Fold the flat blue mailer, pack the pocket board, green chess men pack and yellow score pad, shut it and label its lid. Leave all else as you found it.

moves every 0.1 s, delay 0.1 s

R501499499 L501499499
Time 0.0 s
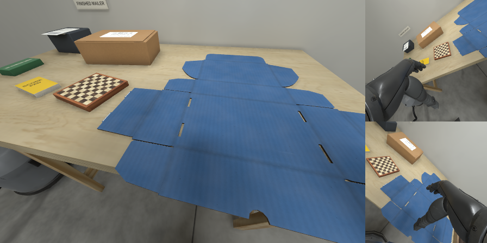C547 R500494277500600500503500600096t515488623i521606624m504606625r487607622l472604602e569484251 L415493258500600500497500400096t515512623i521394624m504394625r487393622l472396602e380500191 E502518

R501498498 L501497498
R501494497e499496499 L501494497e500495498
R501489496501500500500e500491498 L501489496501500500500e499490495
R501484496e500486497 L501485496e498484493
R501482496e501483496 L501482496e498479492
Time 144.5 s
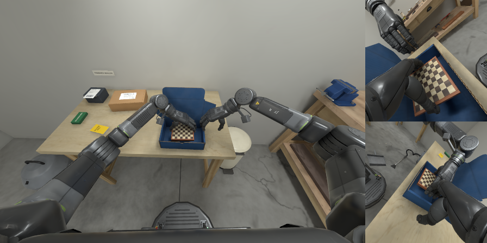C548 R538625349500600500400500504064t515507624i521586625m504586625r487587621l472589609e612575293 L500641357504600499400504504096t516521619i521386619m504387624r487388618l473397603e428599299 E499548

L499524499
L499518499
L499517499
L500511499
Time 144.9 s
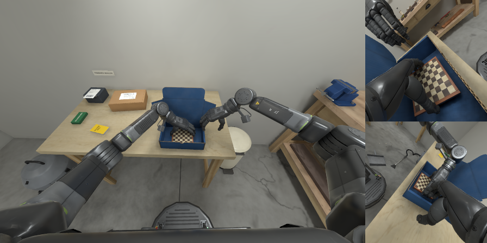C548 R538625349500600500400500504064t515507624i521586625m504586625r487587621l472589609e612575293 L500651357505600500400505504096t516521619i521386619m504388624r487388618l473397603e430602297 E499548

hold
hold
R517498487501509503500 Lt498485504i500511503m501514502r501508503
R535496475501517505500 L498499499t498495501i500504501m500505501r500503501l500499500
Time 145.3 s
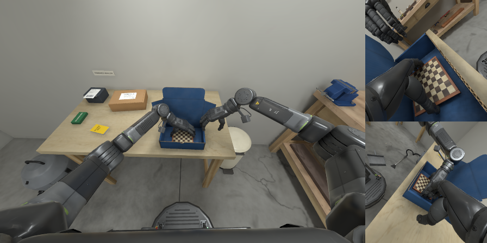C548 R538625349500600500400500504064t515507624i521586625m504586625r487587621l472589609e612575293 L500653357505600500400505504096t516521618i521387619m504388624r487388619l473397603e432603297 E499548

R548496466502522507500 L499487498t500501500i500499500m500499500r500499500e494494503
R547495465502522507500 L499472496t499502499i500499499m500499499r500499499
R546496466502522507500 L499454496t499502499i500499499m500499499r500498498l500498499
R542496469501520506500 L495448494t499502498i500497498m500498498r500498498l500498499
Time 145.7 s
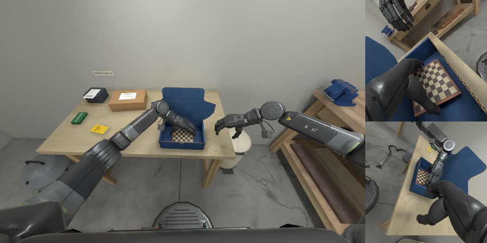C548 R555624337492600504406491533064t515507624i521586625m504586625r487587621l472589609e627571272 L499647356504600500400504504096t517523618i521386618m504386623r488387618l472396602e429601298 E499548

R527497480501513504500 L487450491500498499500t500505496i500492494m500490492r500492495l500493495
L475461487500494499500t498506496i500491494m500491492r500491494l500489491
R500499499500501500500 L458476482500490498500t499504497i500495497m500493494r500493495
L444488478500486498500i500499500
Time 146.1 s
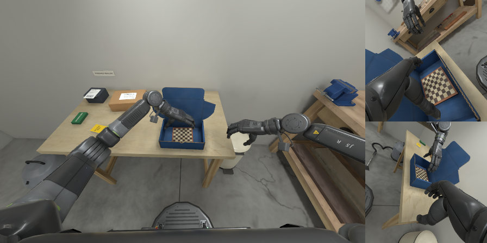C548 R565623331487599507413485547064t515507624i521586625m504586625r487587621l472589609e635564256 L493629353506600501400506499096t515529614i521377612m504378616r487378612l473389597e420598299 E499548

L437494475500484498500m500500499
L437495473500484497500l499496497
L437494473500485497500
L436495474500484497500l499496496
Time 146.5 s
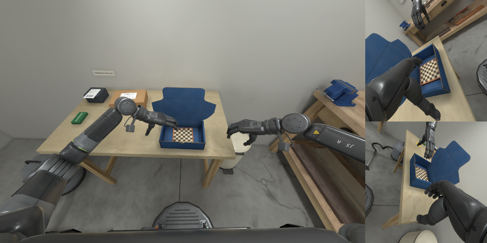C548 R565623331488599507413486547064t515507624i521586625m504586625r487587621l472589609e636563256 L470626343509600503403509478096t515530613i521377613m504377614r487376611l473385594e399600283 E499548

L437495475500484498500l499496496e449480446
L437495474500484498500l499496496
L436494474500484498500
L440495475500485498500
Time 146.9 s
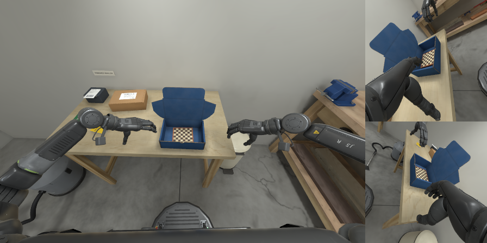C548 R565623331488599507413486547064t515507624i521586625m504586625r487587621l472589609e636563256 L446624333511599506410513458096t515530613i521377613m504377614r487376611l472382592e379593261 E499548

L461497484500491499500
L484498494
L498499500
L500500502499500500500
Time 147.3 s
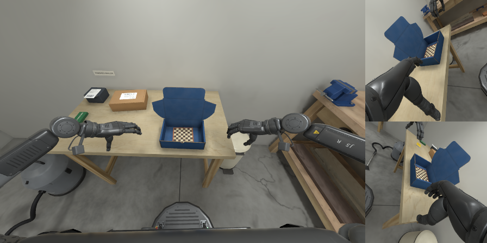C548 R565623331488599507413486547064t515507624i521586625m504586625r487587621l472589609e636563257 L433623328512599508416514448096t515530613i521377613m504377614r487376611l471381591e369581246 E499548

hold
L500500500
hold
hold
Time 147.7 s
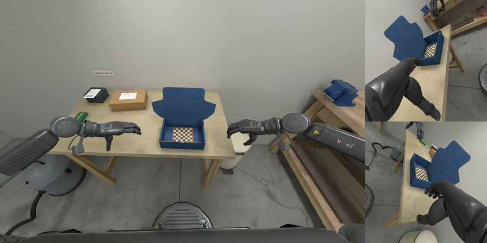C548 R565623331488599507413486547064t515507624i521586625m504586625r487587621l472589609e636563256 L433623328512599507416514448096t515530613i521377613m504377614r487376611l471381591e369581246 E499548

L500500499
hold
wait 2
B501503499
B506512497
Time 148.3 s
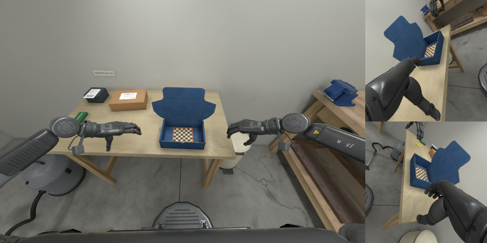C548 R565623331488599507413486547064t515507624i521586625m504586625r487587621l472589609e636563256 L433623328512599507416514448096t515530613i521377613m504377614r487376611l471381591e369581246 E499548

B512526495
B518540492
B522550490
B525556489
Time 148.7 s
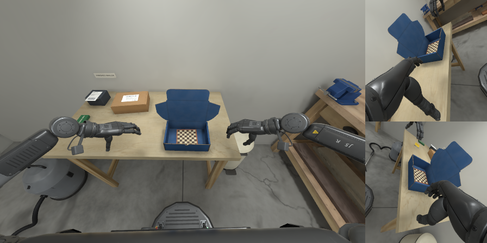C548 R564623332487599507413485547064t515507624i521586625m504586625r487587621l472589609e636564257 L431623328512599507416514448096t515530613i521377613m504377614r487376611l471381591e369581245 E499548

B525556489
B524553489
B521546491
B517536493
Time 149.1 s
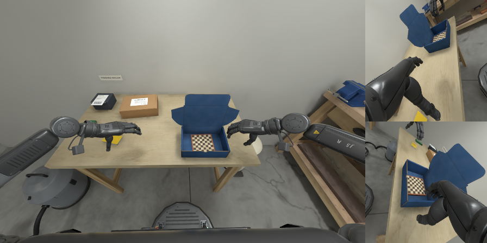C548 R566623331488599507413486547064t515507624i521586625m504586625r487587621l472589609e640563255 L433624327513599507416514448096t515530613i521377613m504377614r487376611l471381591e373581244 E499548

B510522495
B504509498
hold
hold
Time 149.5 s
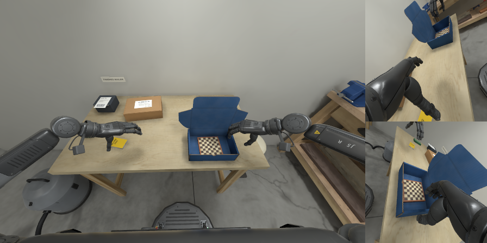C548 R567623331488599507413486547064t515507624i521586625m504586625r487587621l472589609e638563255 L434624327512599507416514448096t515530613i521377613m504377614r487376611l471381591e371581245 E499548

hold
hold
hold
R497499501
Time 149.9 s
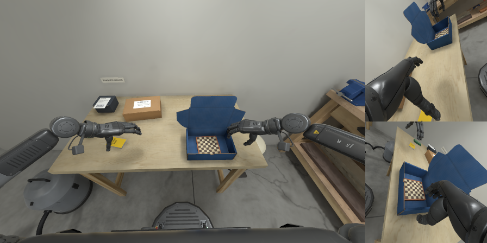C548 R565623331488599507413486547064t515507624i521586625m504586625r487587621l472589609e635563256 L432623328512599507416514448096t515530613i521377613m504377614r487376611l471381591e368581246 E499548

hold
hold
R504499498 L497499501500498501500t500499500i500501500r500501501l500501501
R520498494500503500500 L479500511500491502500t500494504i500505504m500506505r500505504l500505505
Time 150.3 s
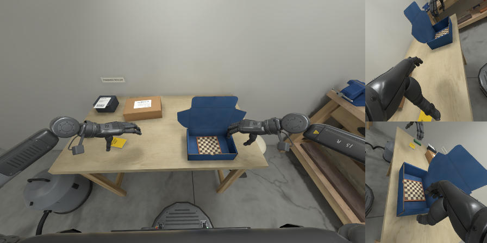C548 R565623331488599507413486547064t515507624i521586625m504586625r487587621l472589609e636564256 L433623328512599507416514448096t515530613i521377613m504377614r487376611l471381591e369581246 E499548

R538496490500507500500 L458501522500482505500t500490506m500510507r500505504l500505505
R550495487500509500500 L445502527500477506500i500505504m500505504r500506504l500505504
R553495485500509500500 L443501529501475507500t500495503i500506504m500505503r500506504
R552496485499509500500 L444501529501475506500t500501500i500503501m500501500l500502501
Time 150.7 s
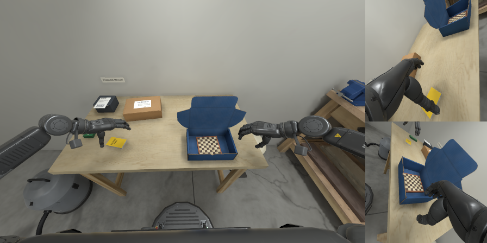C548 R580622327488599508417486554064t515507624i521586625m504586625r487587621l472589609e638557247 L416624336504600509430509430096t515521618i521383618m504384620r487383615l472388597e368578245 E499548

R549496487499508500500 L443501530501475507500t500494501i500508503m500505501
R532498492499505500500 L443502530500476507500t500503498i500502501m500501501
R513499497500502500500 L444502531500476507500t500498500m500500501
R501500500 L444503532500475507500t500489504i500504502m500503501
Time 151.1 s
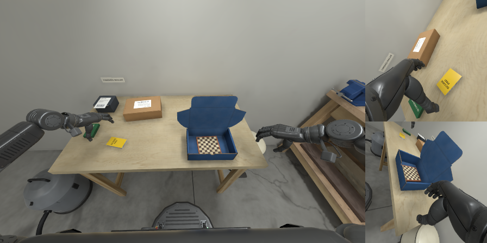C548 R596621323489599509423486562064t515507624i521586625m504586625r487587621l472589609e638549237 L393625347492599509456504410096t515519619i521388620m504387621r487386618l472389597e367577247 E499548

L444503531501475507500t500500501i500499500m500501500
L444503530501475507500t500494502i500504502m500502501
L447504529501477507500t500506498i500497499m500497500
L454510525500480506500
